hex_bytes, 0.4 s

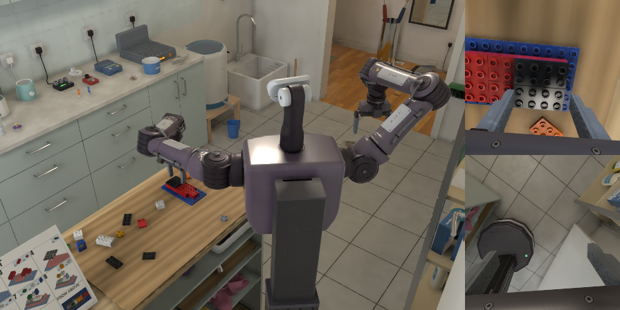R 525 935 1529, 0 100 0, 100 0 5, 110. L -268 1217 1610, 0 100 1, -77 0 64, 68. Base. Camera 1270, -1 56 83, 100 2 0

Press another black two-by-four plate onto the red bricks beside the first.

7F68057FE8008008000008477F46F48067FE874A3B800800800
